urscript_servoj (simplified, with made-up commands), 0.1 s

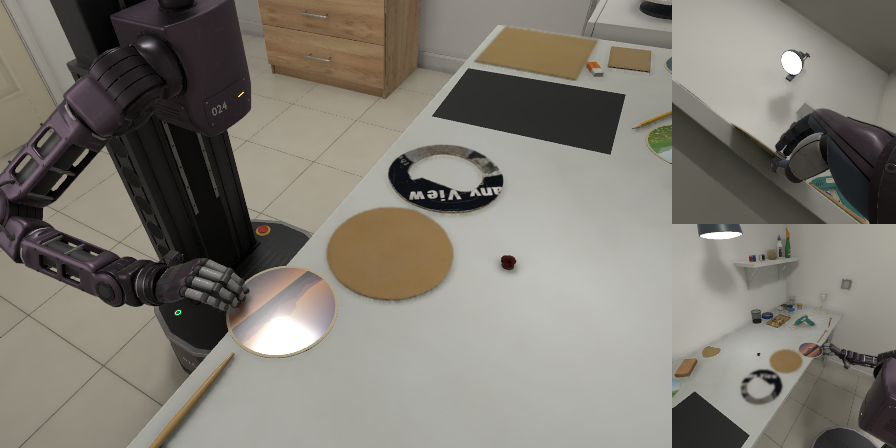R joints -45 47 24 123 -151 -18 -160, 392 -309 4, 87 24 -43, 42 12 90, 11, tips 13 29 103, 17 52 104, 3 55 105, -10 54 102, -23 56 92. Torso joints 442. Camera 778 -579 547, -43 59 -68, 84 54 -6
servoj([-0.7849, 0.8142, 0.4206, 2.1485, -2.6313, -0.3158, -2.7844])
rq_move(219)
set_thumb([0.013, 0.029, 0.103])
set_index([0.017, 0.052, 0.104])
set_middle([0.003, 0.055, 0.105])
set_ring([-0.010, 0.054, 0.102])
set_little([-0.023, 0.056, 0.092])
set_torso([0.442])

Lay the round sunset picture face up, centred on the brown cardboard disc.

servoj([-0.7675, 0.8166, 0.4110, 2.1444, -2.6293, -0.3103, -2.7844])
rq_move(206)
set_thumb([0.013, 0.025, 0.105])
set_index([0.017, 0.053, 0.105])
set_middle([0.003, 0.054, 0.105])
